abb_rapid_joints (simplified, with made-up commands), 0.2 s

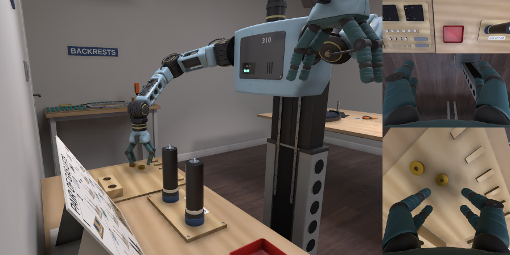R joints 73 67 -110 96 79 -55 -112, 414 -366 49, 0 1 -100, -81 58 1, 54, tips 19 -35 131, 19 35 131, -19 36 131, -19 -36 131. L joints -37 87 67 126 106 -115 127, 321 370 412, 0 0 -100, 0 -100 0, 112, tips 19 66 131, 19 -66 131, -19 -66 131, -19 66 131. Torso joints 775. Base. Camera 758 632 416, -50 -84 -21, -86 51 0
T_ROB_R: MoveAbsJ [72.7,67.5,-109.8,95.6,78.5,-55.1,-111.5], v10, fine, tool0;
T_ROB_R: g_MoveTo 53.9;
T_ROB_R: Set_thumb [18.7,-35.1,130.7];
T_ROB_R: Set_index [18.6,35.0,131.3];
T_ROB_R: Set_middle [-18.6,35.6,130.8];
T_ROB_R: Set_ring [-18.6,-35.6,130.8];
T_ROB_L: MoveAbsJ [-37.4,86.5,67.0,126.0,106.1,-115.3,126.7], v10, fine, tool0;
T_ROB_L: g_MoveTo 111.7;
T_ROB_L: Set_thumb [18.6,66.1,131.1];
T_ROB_L: Set_index [18.6,-66.1,131.0];
T_ROB_L: Set_middle [-18.6,-66.1,131.0];
T_ROB_L: Set_ring [-18.6,66.1,131.0];
Set_torso [775.2];
Set_base [0.0,0.0,0.0];

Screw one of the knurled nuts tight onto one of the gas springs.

T_ROB_R: MoveAbsJ [70.6,66.6,-110.6,92.1,78.7,-52.4,-124.5], v150, fine, tool0;
T_ROB_R: g_MoveTo 54.5;
T_ROB_R: Set_thumb [18.6,-34.7,130.6];
T_ROB_R: Set_index [18.6,35.4,131.3];
T_ROB_R: Set_middle [-18.6,35.9,130.6];
T_ROB_R: Set_ring [-18.6,-35.9,130.6];
